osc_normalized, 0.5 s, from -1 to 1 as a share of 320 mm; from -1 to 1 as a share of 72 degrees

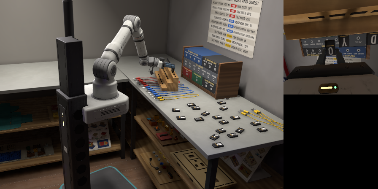R 738 164 161, 84 -51 -20, 52 86 0, 31. Base. Camera -742 -1425 796, 56 74 -38, 81 -59 3

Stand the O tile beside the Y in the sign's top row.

[-0.004, 0.004, -0.071, -0.018, -0.028, 0.001, 0.61, 0.000, 0.000, 0.000]
